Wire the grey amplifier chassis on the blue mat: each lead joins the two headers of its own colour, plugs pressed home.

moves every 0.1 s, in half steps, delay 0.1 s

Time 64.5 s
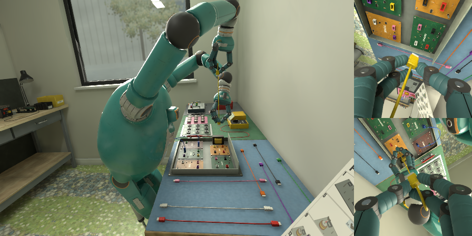C516 R552513471490593536419471551000t500490644i512514647m488501643e510480396 L554574483476582448596526496006t500512646i512485647m488493646e546499579

Lt500491496i500508497m500504498
Lt500488494i500510496m500507496
Lt500490495i500511496
Lt500491496i500512496
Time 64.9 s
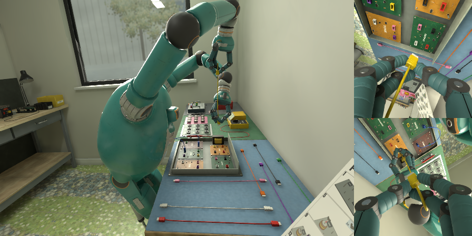C516 R552513471490593536419471551000t500490644i512514647m488501643e510480396 L554574483476582448596526496001t500509644i512485647m488498644e546499579

Lt500492497
hold
hold
R493522504500492500500t500517492i500483493m500493497 L500506516501514497500t500484492i500519492m500508496
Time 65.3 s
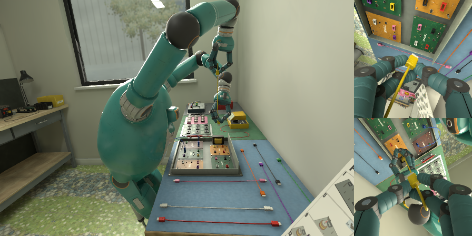C516 R552513471490593536419471551000t500490644i512514647m488501643e510480396 L554574483476582448596526496000t500509644i512485647m488499643e546499579

R486544508500482500500t500527483i500475487m500485491e505510493 L499512535501528493500t500474484i500527486m500516491
R479564512500472500500t500529482i500472486m500483490e512516493 L500516544500536488500t500472482i500529485m500517490
R473576513499464503500t500528482e521522497 L500516548501544486500t500472481i500528486
R469590515499450503500 L497520552500554484500
